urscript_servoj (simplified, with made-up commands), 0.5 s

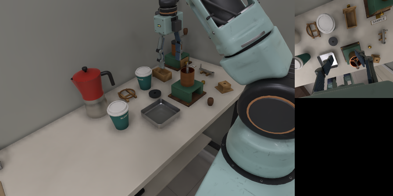R joints -1 38 -53 97 34 62 131, 432 -299 175, 0 0 -100, -24 -97 0, 84. Torso joints 408. Base. Camera 29 334 543, 53 -61 -59, -80 -60 -10
servoj([-0.0178, 0.6613, -0.9243, 1.7011, 0.5904, 1.0871, 2.2896])
rq_move(100)
set_torso([0.408])
set_base([0.000, 0.000, 0.0000])

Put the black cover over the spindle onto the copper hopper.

servoj([0.0030, 0.7978, -0.7263, 1.6692, 0.6478, 0.9348, 2.0361])
set_base([0.000, 0.000, 0.0001])
